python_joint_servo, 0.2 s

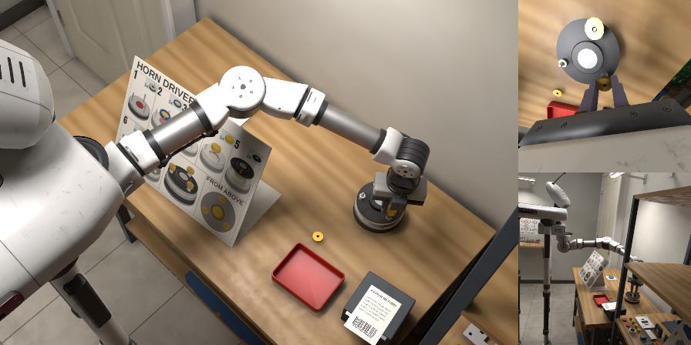R joints 6 101 112 67 71 75 -104, 753 -383 907, 1 1 -100, 58 -81 0, 24. Torso joints 676. Base. Camera 62 -655 2195, 36 37 -85, 70 -72 -1
arm.servo_j([0.109, 1.767, 1.954, 1.166, 1.241, 1.310, -1.816])
arm.gripper.move(0.024)
torso.move(0.676)
base.move(0.000, 0.000, 0.000)

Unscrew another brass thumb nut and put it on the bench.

arm.servo_j([0.127, 1.776, 1.937, 1.170, 1.242, 1.326, -1.737])
arm.gripper.move(0.021)
